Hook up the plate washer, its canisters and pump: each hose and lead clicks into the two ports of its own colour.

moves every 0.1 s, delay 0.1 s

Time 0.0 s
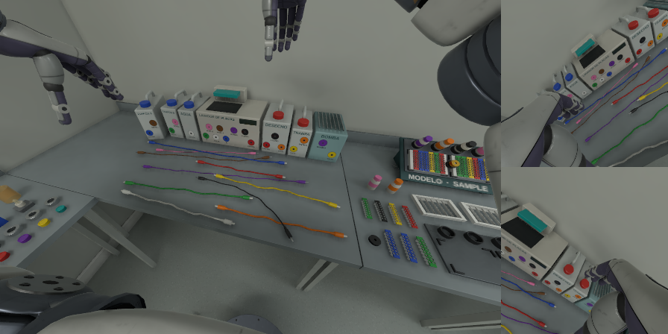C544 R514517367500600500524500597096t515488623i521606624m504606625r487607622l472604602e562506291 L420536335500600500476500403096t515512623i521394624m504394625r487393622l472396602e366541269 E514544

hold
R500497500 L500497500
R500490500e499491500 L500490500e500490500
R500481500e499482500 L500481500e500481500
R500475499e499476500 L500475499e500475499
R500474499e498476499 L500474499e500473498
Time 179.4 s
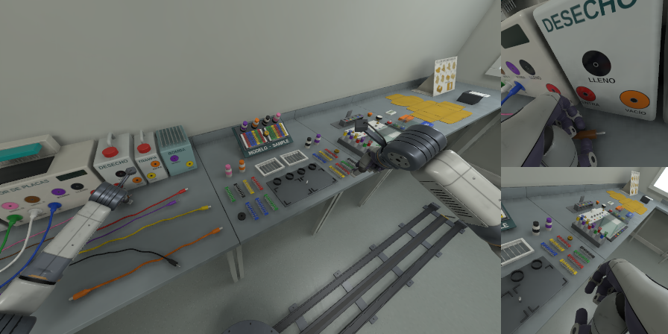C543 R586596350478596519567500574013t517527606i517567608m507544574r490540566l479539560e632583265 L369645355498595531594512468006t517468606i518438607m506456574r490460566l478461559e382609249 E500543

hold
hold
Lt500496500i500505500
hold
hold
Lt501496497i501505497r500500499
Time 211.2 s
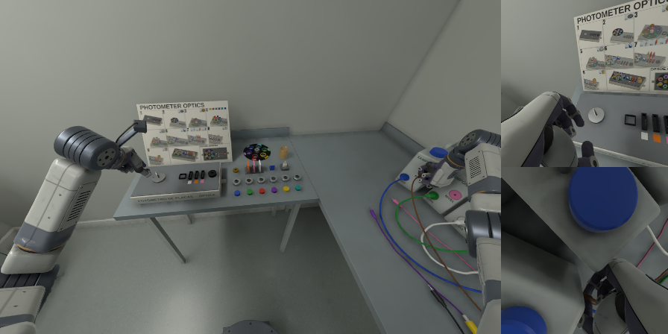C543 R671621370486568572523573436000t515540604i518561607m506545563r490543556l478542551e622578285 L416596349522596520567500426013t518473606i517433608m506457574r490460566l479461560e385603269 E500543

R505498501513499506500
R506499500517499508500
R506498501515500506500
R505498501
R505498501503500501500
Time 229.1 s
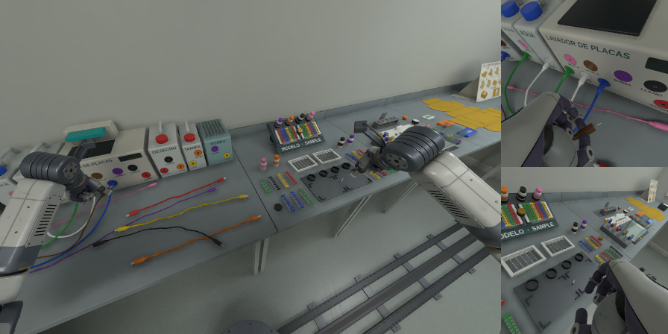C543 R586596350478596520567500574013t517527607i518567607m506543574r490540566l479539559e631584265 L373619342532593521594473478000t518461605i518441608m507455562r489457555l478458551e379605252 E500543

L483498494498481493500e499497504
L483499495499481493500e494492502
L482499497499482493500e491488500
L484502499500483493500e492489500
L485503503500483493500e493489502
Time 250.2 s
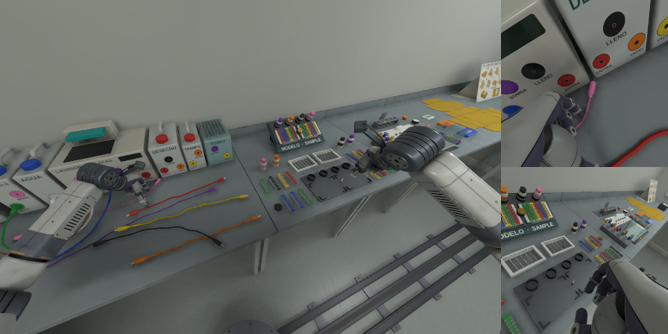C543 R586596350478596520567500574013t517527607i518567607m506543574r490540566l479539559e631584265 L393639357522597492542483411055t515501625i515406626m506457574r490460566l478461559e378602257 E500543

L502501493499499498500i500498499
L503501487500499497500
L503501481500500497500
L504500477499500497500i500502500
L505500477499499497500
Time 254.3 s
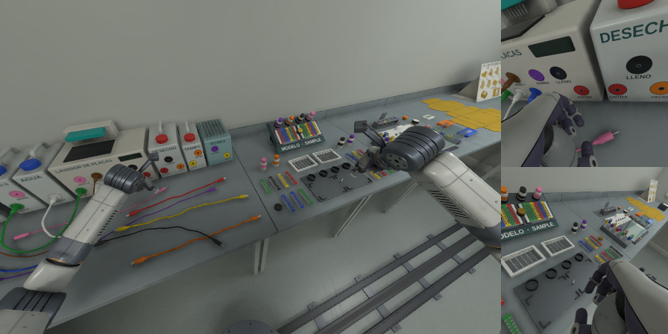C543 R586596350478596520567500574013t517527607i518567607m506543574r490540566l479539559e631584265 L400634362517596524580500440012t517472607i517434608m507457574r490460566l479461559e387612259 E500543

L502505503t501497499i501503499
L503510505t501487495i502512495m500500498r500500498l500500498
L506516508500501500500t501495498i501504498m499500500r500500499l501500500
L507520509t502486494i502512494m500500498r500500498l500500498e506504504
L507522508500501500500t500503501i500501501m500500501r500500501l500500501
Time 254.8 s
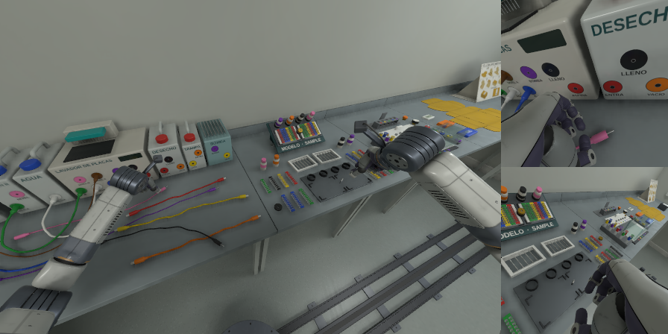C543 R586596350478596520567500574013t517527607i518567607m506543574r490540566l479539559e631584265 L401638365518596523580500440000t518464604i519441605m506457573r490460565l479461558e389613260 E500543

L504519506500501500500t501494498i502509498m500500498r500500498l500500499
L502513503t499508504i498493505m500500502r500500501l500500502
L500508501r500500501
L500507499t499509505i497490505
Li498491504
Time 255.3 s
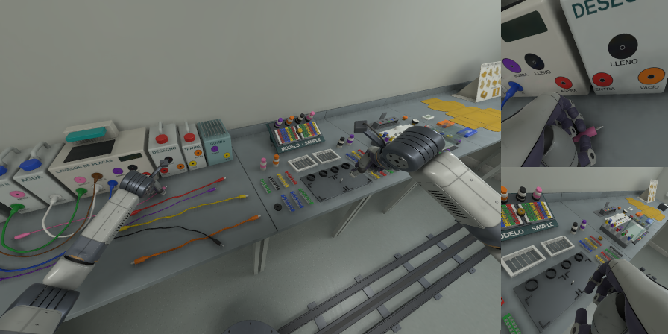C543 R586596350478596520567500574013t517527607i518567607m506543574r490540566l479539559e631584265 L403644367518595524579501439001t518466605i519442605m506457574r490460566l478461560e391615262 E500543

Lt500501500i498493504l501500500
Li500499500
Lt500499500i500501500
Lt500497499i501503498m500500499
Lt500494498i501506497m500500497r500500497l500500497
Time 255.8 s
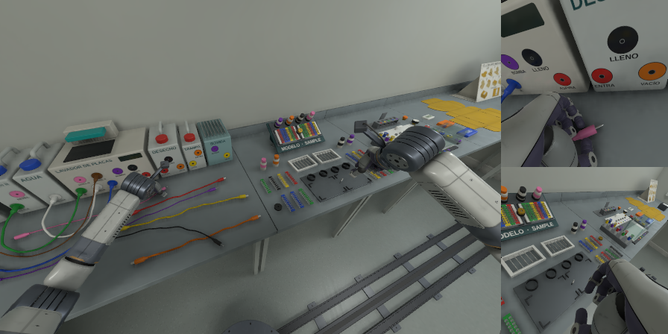C543 R586596350478596520567500574013t517527607i518567607m506543574r490540566l479539559e631584265 L403646367518596523579500439006t518468606i518436608m506457574r490460566l479461560e391615261 E500543

L500498501t500501500i500501500m500499500r500500501l500501500
Lt500502501r500500501
Lt500504501l500500502
Lt500501500m500500501
hold
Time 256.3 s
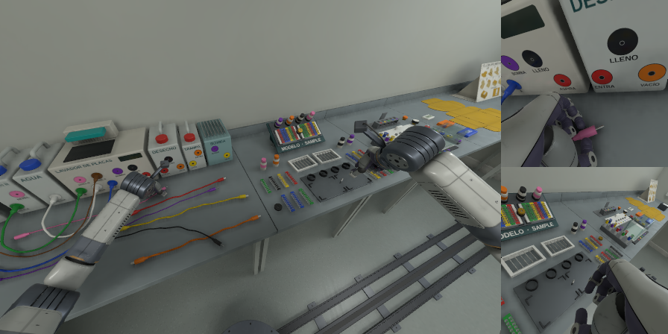C543 R586596350478596520567500574013t517527607i518567607m506543574r490540566l479539559e631584265 L403645367518596523579500439006t518468606i518438608m506456574r490460566l479461560e391615261 E500543

hold
Lt500495500i501505500
hold
Li501505500
Lt500502500i500501499
Lt501490494i502512493m500500498r500500498l500500498
L500500500t503478485i505521484m500500497r500500497l501500497
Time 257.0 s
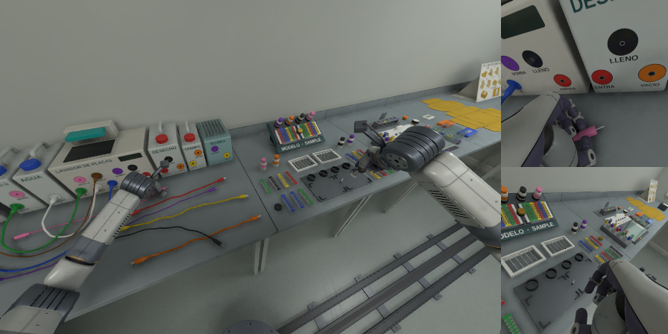C543 R586596350478596520567500574013t517527607i518567607m506543574r490540566l479539559e631584265 L403645367518596523579500439001t518465606i519441608m506456574r490460566l478461560e391615261 E500543

Lt505471477i507526477m500500497
Lt504472478m500500497r500500497l501499497
Lt503474482i506525481m500500497r500500497
L500501500t502478485i505523484m500500497l501500498
L500502500t501483489i504520488m500500497r500500497l500500498
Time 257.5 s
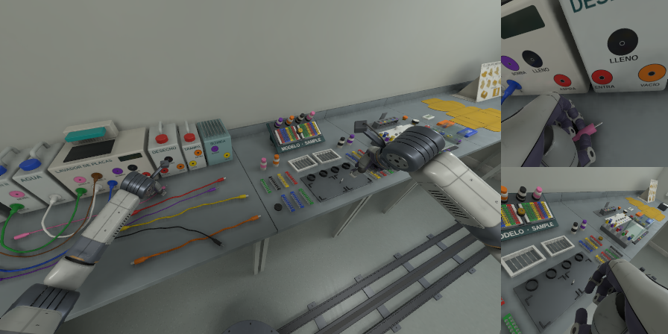C543 R586596350478596520567500574013t517527607i518567607m506543574r490540566l479539559e631584265 L403645367518596523579500439000t519463605i518442607m507456570r490460562l479460556e391615261 E500543

Lt501486491i503516490m500500497l500500498
L500502500t501487492i503515491m500500497r500500497l500500498
Lm500500497r500499497l500499498
L502500501t502485490i503516489m500500497l500499498
L505495502500502500500t502482488i504519487m500499498
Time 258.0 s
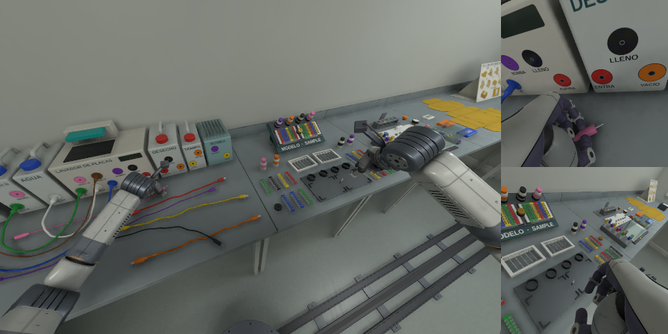C543 R586596350478596520567500574013t517527607i518567607m506543574r490540566l479539559e631584265 L403645367518596523579500439000t518464606i518443608m507456565r490460558l479460553e391615261 E500543

L512491506500504500500t503479485i505521484r500499499l500499499
L520488511500506500500m500499499l500499499
L530489517500508500500r499499499
L538491521500511500500t502483489i504518488r499499499
L543494524500512500500i504517489
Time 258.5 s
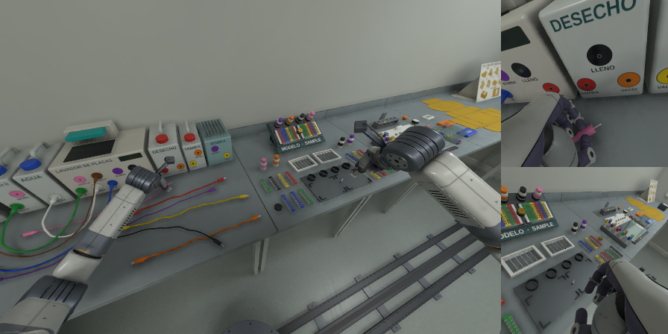C543 R586596350478596520567500574013t517527607i518567607m506543574r490540566l479539559e631584265 L411642371520596522574500433000t519463606i518443608m507455563r490458556l478458551e394615266 E500543

L546497524500512500500r500498499
L547499524501511500500t501483489
L547500523501509500500e524498526
L547500522500507500500
L548500522500505499500
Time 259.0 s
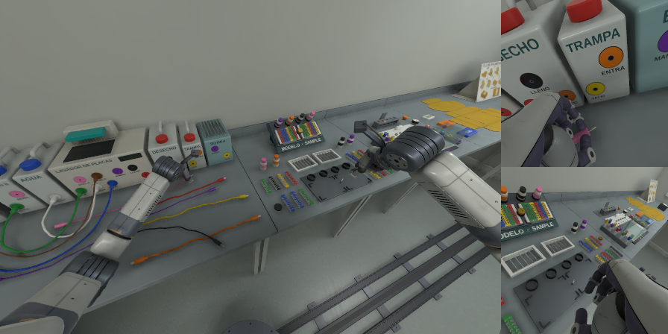C543 R586596350478596520567500574013t517527607i518567607m506543574r490540566l479539559e631584265 L433640382523596518560500420000t519464606i518443608m507455563r490457555l478458551e405615279 E500543

L549500521500503499500
L549500520500503500500
L548500520500503500500
L548501520501503500500
L544503518501502500500
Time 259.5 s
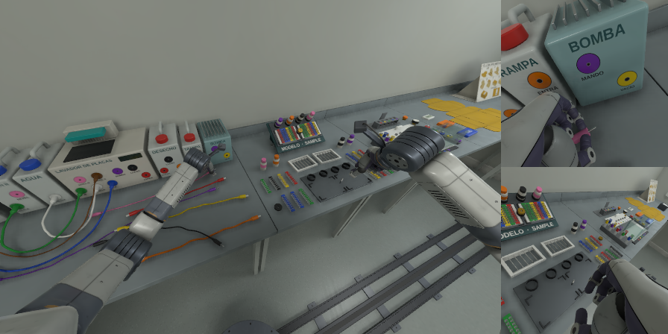C543 R586596350478596520567500574013t517527607i518567607m506543574r490540566l479539559e631584265 L458640393525596515554499416000t519464606i518443608m507455563r490457555l478458551e422613292 E500543

L539507516500502500500
L530509512500502500500t501482488i504519487e522491512
L521510509
L512509505
L505507502
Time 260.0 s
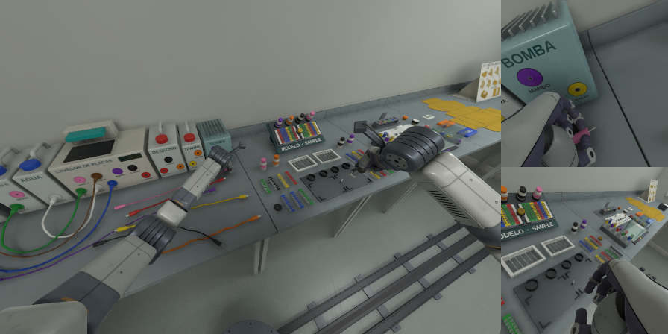C543 R586597350478596520567500574013t517527607i518567607m506543574r490540566l479539559e631584264 L476644400525596515551500414000t519464606i519443608m507455563r490457555l478458551e436609299 E500543

hold
L500502500
hold
hold
Lt502481487i504520485
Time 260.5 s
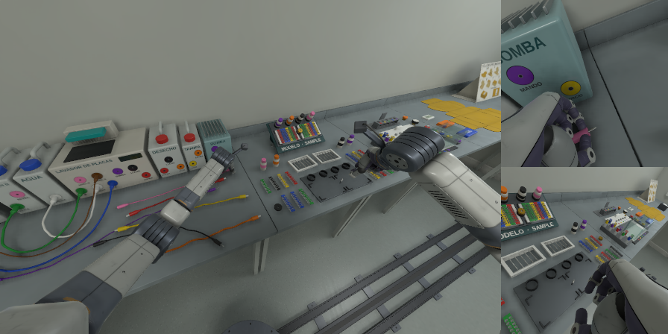C543 R586596350478596520567500574013t517527607i518567607m506543574r490540566l479539559e631584265 L477646401525596515551500414000t518463606i519443608m507455563r490457555l478458551e437609299 E500543

hold
Lt502479486i505521484
Lt502478485i505523483
Lt501486492i503515491
Lt500498499i501503499
Lt500502500i500498500
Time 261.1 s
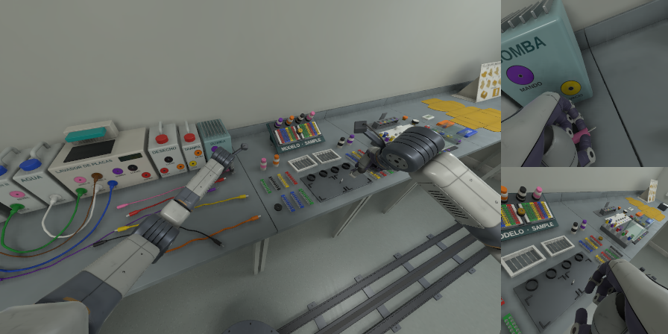C543 R586596350478596520567500574013t517527607i518567607m506543574r490540566l479539559e631584265 L477646401525596515551500414000t518463606i518443608m507455563r490457555l478458551e437609299 E500543

Lt500504500i500496500
Lt500507500i499492499m500501502r500501501l500501501
Lt500509500i499491499m500501506r500503503
Lt499506501i499494500m500502507r500501505l501502505
Lt499502500i499498500m500501507r500503505l501501504
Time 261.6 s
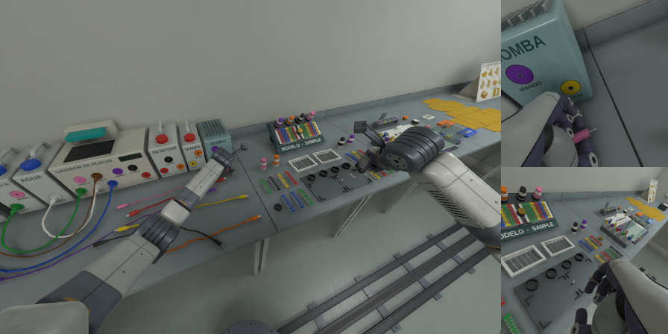C543 R586596350478596520567500574013t517527607i518567607m506543574r490540566l479539559e631584264 L477646401525596515551500414010t518471606i518435607m507456565r490458557l478459551e437609299 E500543

Lm500500506r500501507l501501506
Lt500499500i500501500
Ll500501504
Lr500500502l500500502
L500498500
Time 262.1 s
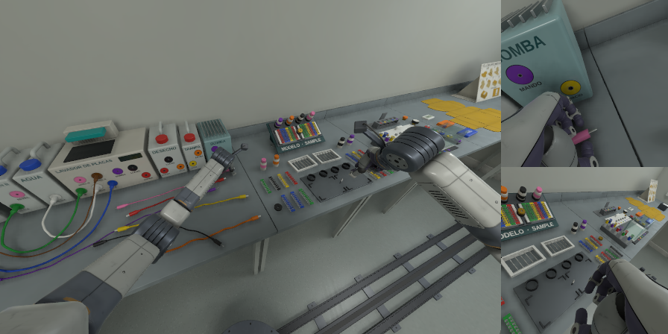C543 R586596350478596520567500574013t517527607i518567607m506543574r490540566l479539559e631584264 L477646401526596515551500414013t517473606i517433607m507457573r490460565l479461559e437609299 E500543

L499492499
L498483498m500500501
L496473497
L492465495
L484461492499499499500
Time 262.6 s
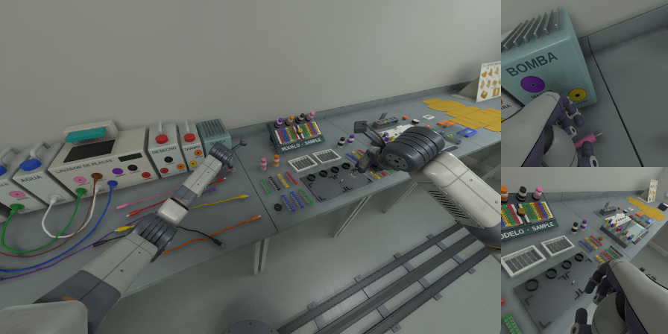C543 R586596350478596520567500574013t517527607i518567607m506543574r490540566l479539559e631584264 L476638400526595515551500414012t517473606i517433608m507457574r490460566l478461560e436608299 E500543

L475463488498497497500
L466470483498496496500
L458475479498495496500e467503489
L454480475498495496500e464504485
L453481473498495496500e464504482
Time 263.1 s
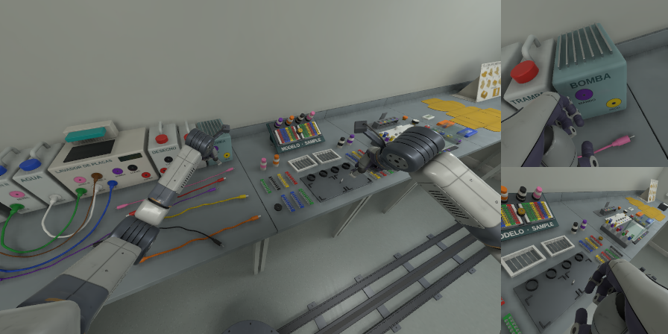C543 R586596350478596520567500574013t517527607i518567607m506543574r490540566l479539559e631584264 L461622392530594515556495417012t517473606i517433608m507457574r490460566l478461560e425608297 E500543

L453481471499495497500
R501501498 L455480469499495499500
R503503492500502500500 L457479467499496500500
R506505484500504500500 L460478465500496500500
R510508473500507500500 L462478464500497501500
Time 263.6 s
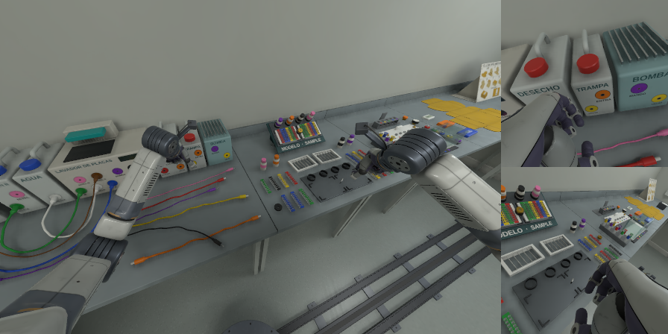C543 R587597348478596520568500573013t517527607i518567607m506543574r490540566l479539559e632584263 L438611377531594516563493422012t517473606i517433608m507457574r490460566l478461560e408610287 E500543

R513511465500509500500 L464477462500497503500
R514512461500510500500 L466477460500497504500
R512511465500509500500 L470478460501498504500e471492477
R509508474499506500500 L474480464500499504500
R505505485499504500500 L480484471500499504500
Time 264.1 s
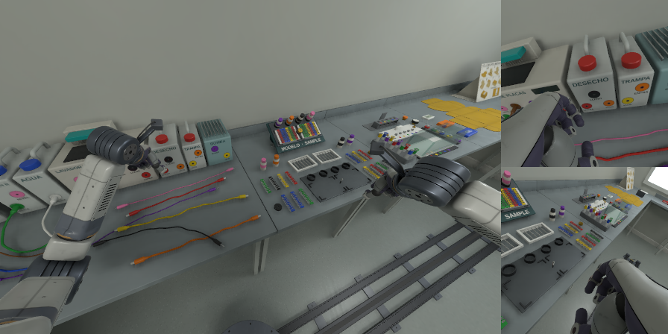C543 R593602332482595524578500562013t517527607i518567607m506543574r490540566l479539559e639573247 L421600357526595520567497425012t517473606i517433608m507457574r490460566l478461560e393608276 E500543

R503503494 L487489480500499503500
L493494488e487491490
L497498494499500501500
hold
hold
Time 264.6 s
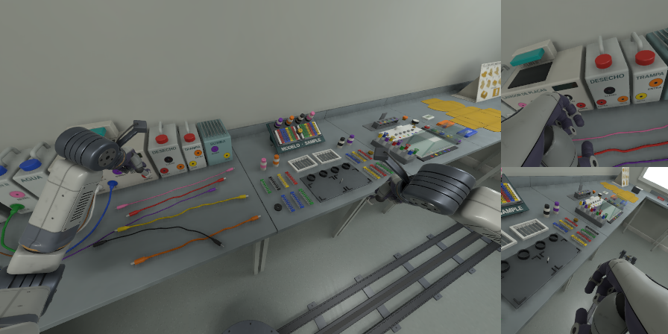C543 R594604329482596523580500560013t517527607i518567607m506543574r490540566l479539559e641566243 L416596349522596520567500426012t517473606i517433608m507457574r490460566l478461560e385604269 E500543

hold
R500500500
hold
B500500503
B500501509
B500501517
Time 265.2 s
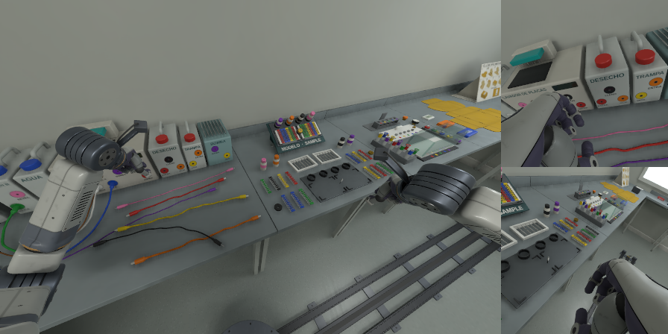C543 R594604329482596523580500560013t517527607i518567607m506543574r490540566l479539559e641566243 L416596349522596519567500426012t517473606i517433608m507457574r490460566l478461560e385604269 E500543

B499502525
L499500500 B499502533
B499503540
B499504547
B499504553
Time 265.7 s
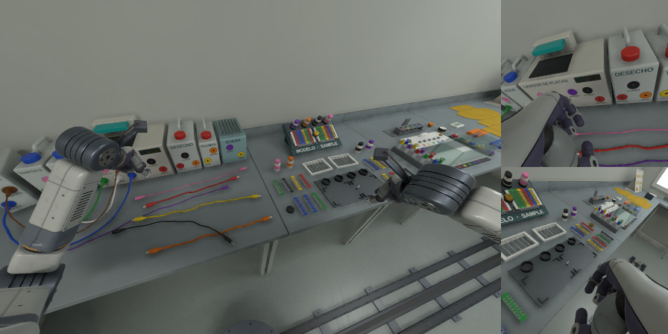C543 R594604329482596523580500560013t517527607i518567607m506543574r490540566l479539559e641566243 L416596349522596520567500426012t517473606i517433608m507457574r490460566l478461560e385604269 E500543

B499505560
B499505565
B499506570
B499507575
B499507577
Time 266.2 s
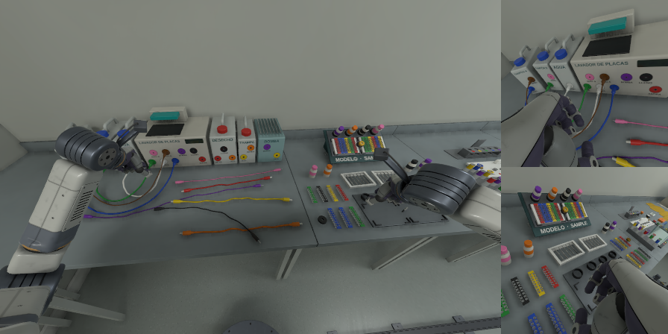C543 R594604329482596523580500560013t517527607i518567607m506543574r490540566l479539559e641566243 L416596349522596520567500426012t517473606i517433608m507457574r490460566l478461560e385604269 E500543

B500508582
B501508584
B501508585
B501508585
B502508587
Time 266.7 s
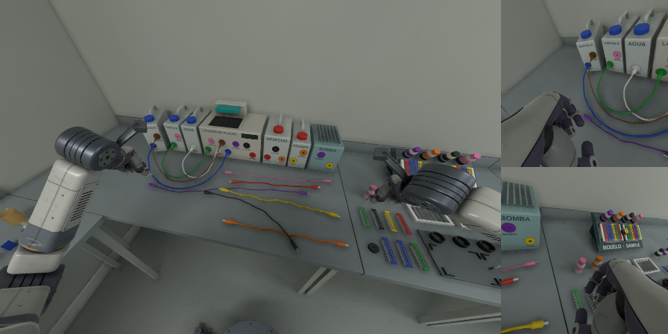C543 R594604329482596523580500560013t517527607i518567607m506543574r490540566l479539559e641566243 L416596349522596520567500426012t517473606i517433608m507457574r490460566l478461560e386604269 E500543

B503507586
B503507584
B503507582
B503507580
B503506577
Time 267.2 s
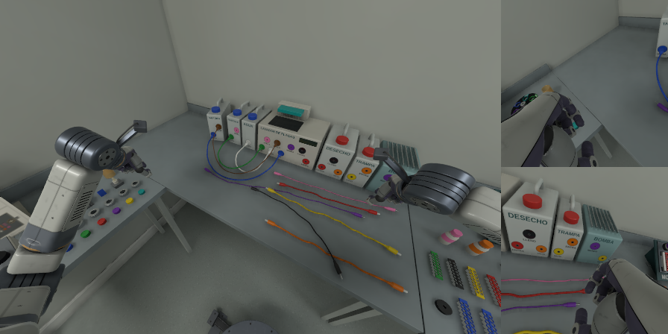C543 R594604329482596523580500560013t517527607i518567607m506543574r490540566l479539559e641567243 L416596349522596520567500426012t517473606i517433608m507457574r490460566l478461560e385604269 E500543

B504505571
B504504567
B503504561
B503503556
B503503549
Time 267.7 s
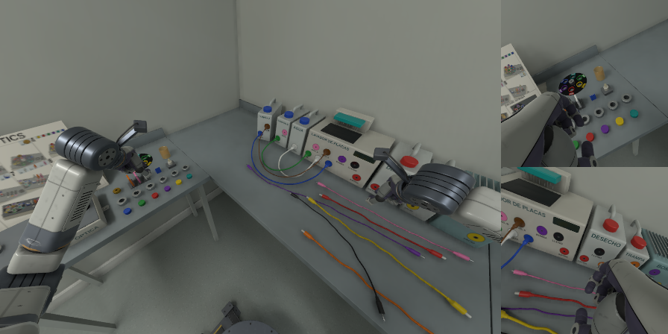C543 R594604329482596523580500560013t517527607i518567607m506543574r490540566l479539559e641566243 L416596349522596520567500426012t517473606i517433608m507457574r490460566l478461560e385604269 E500543

B502502542
B502502534
B502501527
B502501519
B501501512
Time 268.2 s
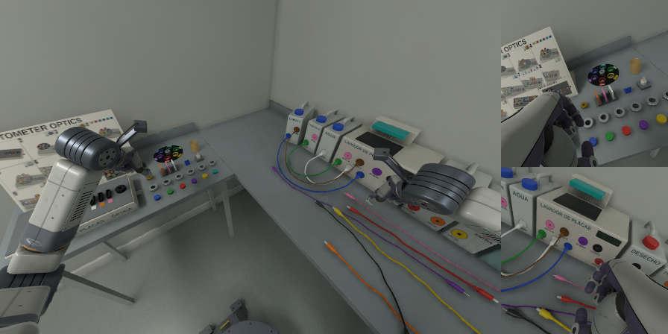C543 R594604329482596523580500560013t517527607i518567607m506543574r490540566l479539559e641566243 L416596349522596520567500426012t517473606i517433608m507457574r490460566l478461560e386604269 E500543

hold
hold
hold
hold
hold
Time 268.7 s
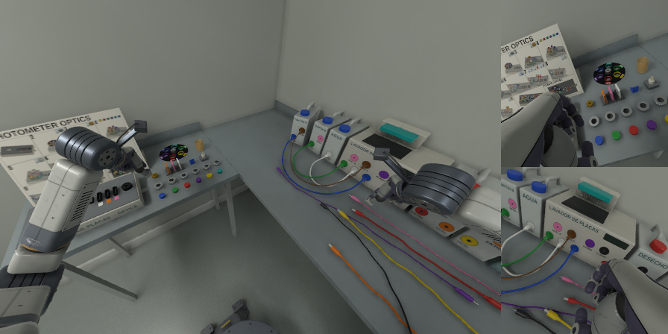C543 R594604329482596523580500560013t517527607i518567607m506543574r490540566l479539559e641566243 L416596349522596520567500426012t517473606i517433608m507457574r490460566l478461560e385604269 E500543

hold
R503503504
R508508508
R514514516
R519519522
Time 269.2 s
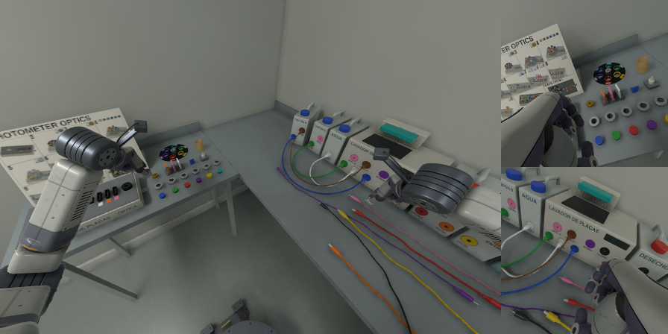C543 R596605330482596523580500560013t517527607i518567607m506543574r490540566l479539559e641567243 L416596349522596520567500426012t517473606i517433608m507457574r490460566l478461560e386604269 E500543

R524526529
R527532532
R527537531
R524539528
R520537523
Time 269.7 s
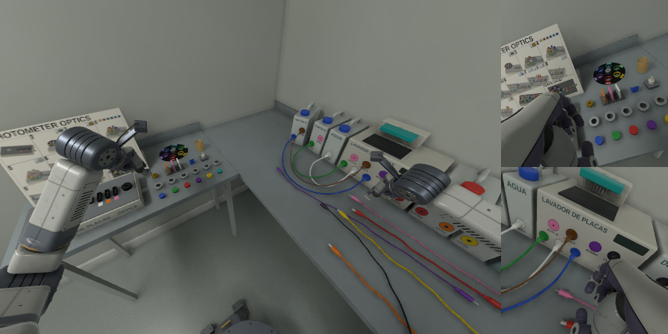C543 R607618344482596523580501561013t517527607i518567607m506543574r490540566l479539559e639577245 L416596349522596519567500426012t517473606i517433608m507457574r490460566l478461560e385604269 E500543

R515533518
R509526511
R505518506
R502509502
hold
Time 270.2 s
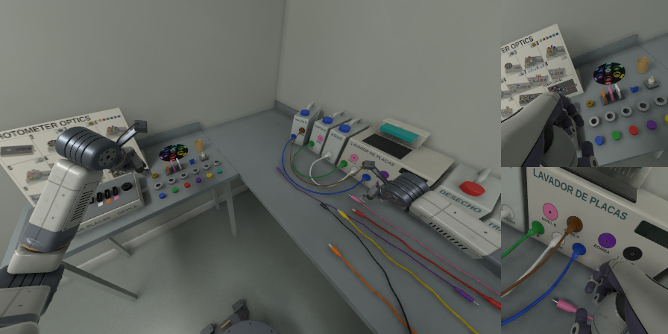C543 R614633352482596523580501561013t517527607i518567607m506543574r490540566l479539559e635587248 L416596349522596519567500426012t517473606i517433608m507457574r490460566l478461560e385604269 E500543

hold
R500500500
hold
R499502501t500504500i500496501
R498506503
R496512505t500503499i500498499
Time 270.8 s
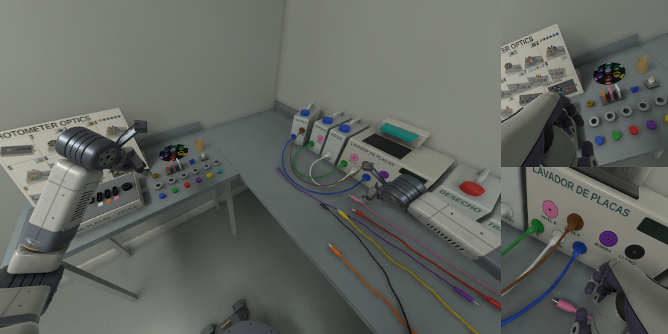C543 R614635352482596523580500560010t518529607i518565608m506543574r490540566l479539559e634588248 L416596349522596520567500426012t517473606i517433608m507457574r490460566l478461560e385604269 E500543

R494518507500499500500t501512494i502489494m500500498r500500498l500501498
R494521507t500501499i501496499m500501500r499500500l501500500
R495520505t501507496i502490496m500500498r500500498l500500499
R497515503t499495503i499505503m500500502r500500501l500500501
R499511501l500500501
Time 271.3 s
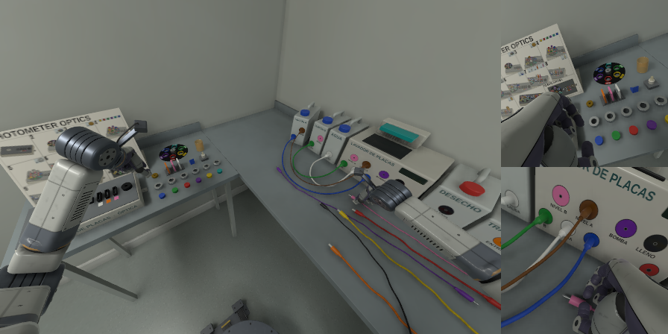C543 R611643355482596523579500561000t518537603i519556605m507543572r490540565l479539559e631594250 L416596349522596519567500426012t517473606i517433608m507457574r490460566l478461560e385604269 E500543

R500506500
Ri499505503
Ri499501501
hold
Ri500499500
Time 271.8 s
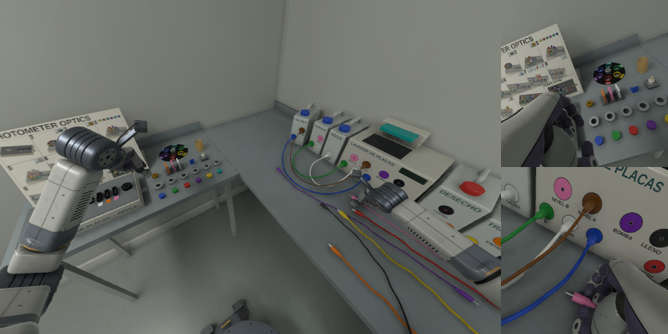C543 R611646355482596523579500561006t517532606i518563608m507543574r490540566l479539560e630596250 L416596349522596519567500426012t517473606i517433608m507457574r490460566l478461560e385604269 E500543

hold
hold
Rt501505500i501495500
hold
Rt500504500i500495500
Rt500503498i501495497m500500499
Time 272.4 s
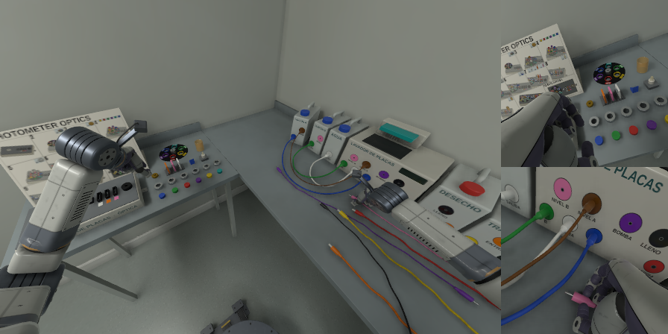C543 R611646355482596523579500561002t518535607i518559609m507543574r490540566l479539560e630596250 L416596349522596520567500426012t517473606i517433608m507457574r490460566l478461560e386604269 E500543

Rt502516490i504484489m500500497r500500498l500500498
Rt504526480i506475479r500500497l501500497
Rt505528478i507474478m500500497
R500501500t504528478i507473477m500500497r500500497l501501497
R500502500m500500497r500500497
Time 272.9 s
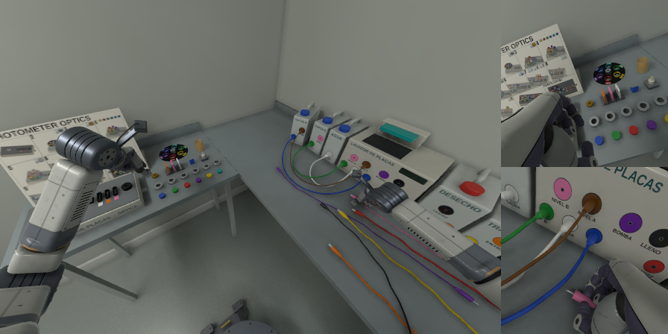C543 R611646355482596523579500561000t519537605i518558607m507543571r490540563l479539557e630596250 L416596349522596519567500426012t517473606i517433608m507457574r490460566l478461560e386604269 E500543

Ri507472477m500500497l500500498
R500501500m500500497r500500497l500500498
hold
R500497500m500500497r500501497l500501498
R500490499e504492501
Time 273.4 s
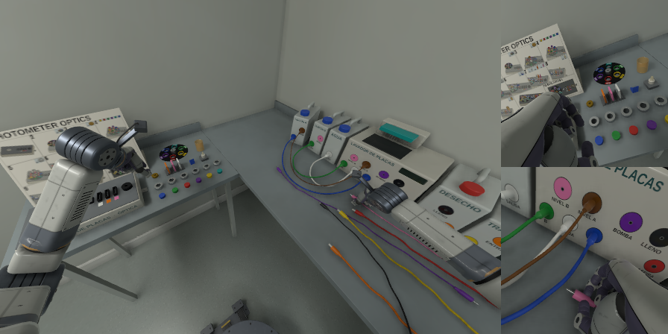C543 R611646355482596523579500561000t519538605i518559607m507543567r490540559l479540554e630596251 L416596349522596520567500426012t517473606i517433608m507457574r490460566l478461560e386604269 E500543

R501481499500501500500
R502473499499504501500i507471476m500501498r499501498l500501498
R502468499498508504500
R502466498496511505500
R501467498495514507500
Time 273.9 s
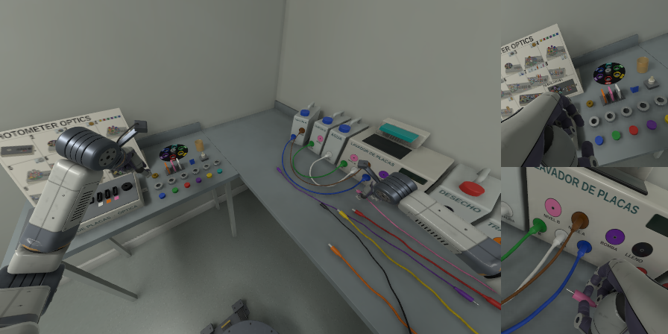C543 R612635355481595523583504555000t519538605i518559608m507544563r490542556l478541551e632592252 L416596349522596520567500426012t517473606i517433608m507457574r490460566l478461560e386604269 E500543

R501470499495516508500
R500473501496518509500m500501499r500501499
R499475503496518509500
R496476506496518509500
R494479509497518509500
